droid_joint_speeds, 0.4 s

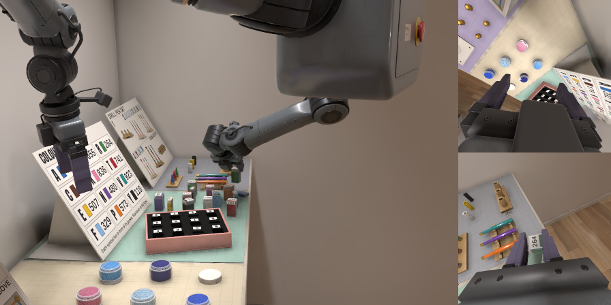R joints 24 39 -40 64 25 -78 -96, 529 -589 91, 10 -78 -61, -99 -13 0, 29. L joints 105 40 -118 107 -58 7 -141, 483 166 265, 5 -19 -98, 88 -46 14, 94. Torso joints 628. Base. Camera -216 836 533, 46 -85 -24, -88 -47 -1

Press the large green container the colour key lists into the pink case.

[-0.42, 0.36, 0.12, 0.90, -0.02, 0.06, -0.27, 0.80, 0.01, 0.00, 0.00, 0.00, -0.01, 0.01, 0.00, 0.00, -0.003, 0.000, 0.000, 0.000]
